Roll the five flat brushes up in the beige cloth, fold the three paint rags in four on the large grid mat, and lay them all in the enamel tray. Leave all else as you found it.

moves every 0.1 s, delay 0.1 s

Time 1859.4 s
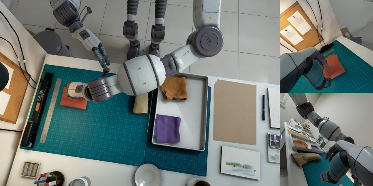C573 R455725359530587460551450430050t521523653i530593655m506593655e395732499 L429745322494600501598506483041t521473653i530411655m505411655e561681356

L500509501
L500509501
L500508500e499501501
L500507499500500501500e500501501
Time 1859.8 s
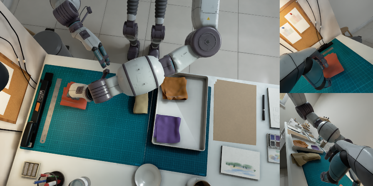C573 R455725359530587460551450430050t521523653i530593655m506593655e395732499 L428750322494600501598506483041t521473653i530411655m505411655e560683357

L500506499500500502500
L501507501t500499500i500502500m500502500
L500504500500500501500t500497500
L499501500500500501500t500499500i500501500
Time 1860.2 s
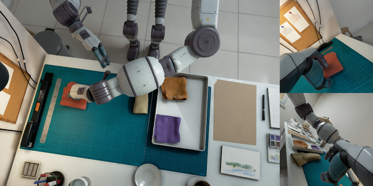C573 R455725360530587460551450430050t521523653i530593655m506593655e395732499 L428752322493600501598507484041t521473653i530411655m505411655e560684357

L497500501
L497500501500500501500t500496499i500503499m500502499
Lt500499500i500501500m500502500
L498500500500500501500t500497500i500504500m500505500
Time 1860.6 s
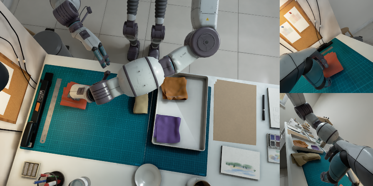C573 R455725360530587460551450430050t521523653i530593655m506593655e395732499 L427753322492600501598509483037t521471653i530413654m505413655e560685358

Lt500498501
L497500501t500497500i500504500m500505500
L498500500500500501500t500496500i500504500m500504500
L498500500t500496500i500504500m500504500
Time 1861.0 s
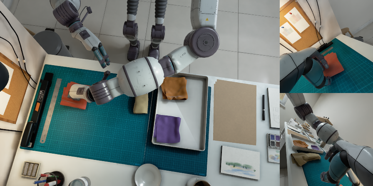C573 R455725359530587460551450430050t521523653i530593655m506593655e395732499 L427753323491600501598509483029t522468653i530417654m505418655e559685358

L498500500t500496500i500504500
Lt500496500i500504500m500504500
L498500500t500496500
L498500500t500496500i500504500m500504500
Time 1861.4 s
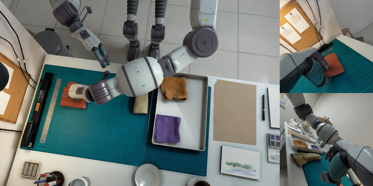C573 R455725359530587460551450430050t521523653i530593655m506593655e395732499 L426753323490599501598510483020t522463653i530422654m505422655e559686358

L497500501t499496500
Lt500495499i500503499m500503499
L498500500t501488497i500507498m501505499
L498500500t502483495i499511497m501507498
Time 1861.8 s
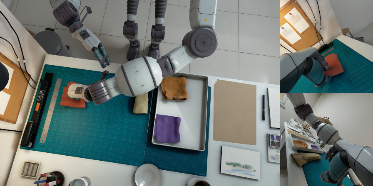C573 R455725359530587460551450430050t521523653i530593655m506593655e395732499 L425753323490599501598510483012t521459653i530426654m505426654e558686358

L498500500
L498500500i499511497
L497501500t502490497m500504499
hold
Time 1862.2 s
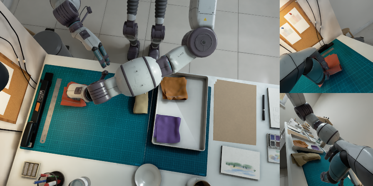C573 R455725360530587460551450430050t521523653i530593655m506593655e395732499 L424753323490599501598510483000t521451651i529429654m506430654e557685358

L498500501t502489496i500510496m500505498
Lm500505498
hold
hold
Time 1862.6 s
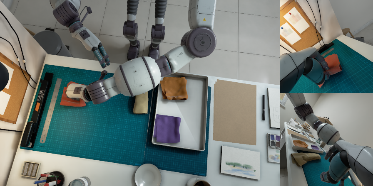C573 R455725360530587460551450430050t521523653i530593655m506593655e395732499 L423753323490599501598510483000t521451651i530430654m506431654e557686358

hold
L500497500
L500494500501500501500
L500492499
L500493500
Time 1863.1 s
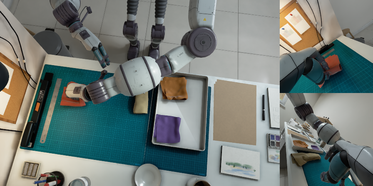C573 R455725359530587460551450430050t521523653i530593655m506593655e395732499 L423751323489599502598511484000t521451651i530430654m506431654e557685358

L500493500500500501500
L500493500
L501492499500500502500
L501490499501500503500
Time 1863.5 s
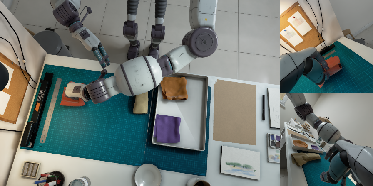C573 R455725359530587460551450430050t521523653i530593655m506593655e395732499 L423748323488599502598512484000t521451651i530430654m506431654e558685358

L502490499501500503500
L501489499501500503500e507497499
L501489498500500504500
L501489498500500504500
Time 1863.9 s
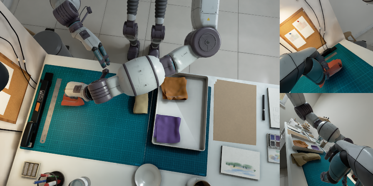C573 R455725359530587460551450430050t521523653i530593655m506593655e395732499 L423744323483599503597517484000t521451651i530430654m506431654e560684358

L502490499501500503500
L502490499501500503500
L502490499501500503500
L501490499501500503500
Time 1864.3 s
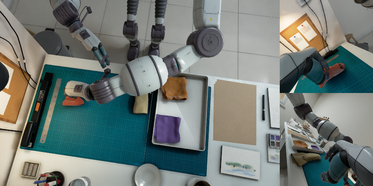C573 R455725360530587460551450430050t521523653i530593655m506593655e395732499 L424739322479598503596522484000t521451651i530430654m506431654e563684358

L501493499
L500498500500500501500
hold
hold
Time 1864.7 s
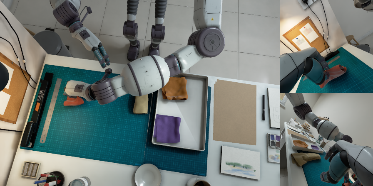C573 R455725360530587460551450430050t521523653i530593655m506593655e395732499 L424737322476597504596524484000t521451651i530430654m506431654e564685358

hold
L502494498500500502500
L504488497501500503500
L506485496501500503500
L506486497501500503500
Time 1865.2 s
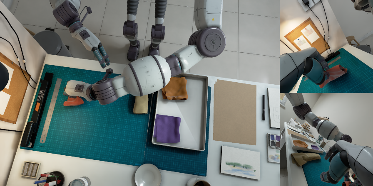C573 R455725359530587460551450430050t521523653i530593655m506593655e395732499 L424735321475597504595526484000t521451651i530430654m506431654e566685358

L506486497500500504500e510498499
L506486497500500504500
L506486496501500504500
L507486496501500504500
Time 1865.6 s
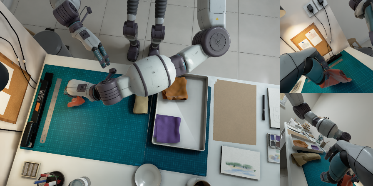C573 R455725359530587460551450430050t521523653i530593655m506593655e395732499 L427729320469595504594531484000t521451651i530430654m506431654e570684358

L510487496501500503500
L513486497501500503500
L515487497501500503500
L516488496500500503500
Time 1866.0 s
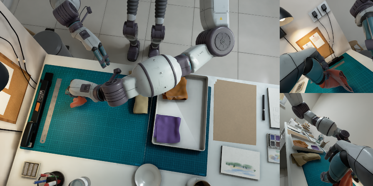C573 R455725359530587460551450430050t521523653i530593655m506593655e395732499 L431723319465593506592536485000t521451651i530430654m506431654e574685359

L516488496501501503500
L516487497501501503500e515497501
L516487496501500503500
L515487496
